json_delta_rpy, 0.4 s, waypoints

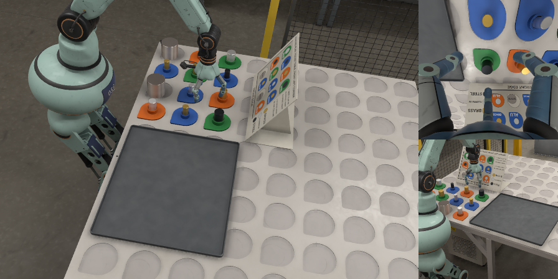R 461 -21 151, 2 0 -100, 48 88 1, 99, tips 0 -58 146, 50 29 146, -50 29 146. Base. Camera 595 -1305 1292, -5 67 -74, 98 16 7

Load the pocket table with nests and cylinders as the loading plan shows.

{"arm": {"position": {"x": -41.0, "y": 1.8, "z": 54.8}, "rotation": {"roll": 0.1, "pitch": 1.1, "yaw": 0.0}, "grip": 0.71, "thumb": {"thumb_x": 0.0, "thumb_y": -0.4, "thumb_z": 0.0}, "index": {"index_x": 0.7, "index_y": 0.4, "index_z": -0.1}, "middle": {"middle_x": -0.9, "middle_y": 0.9, "middle_z": -0.2}}}
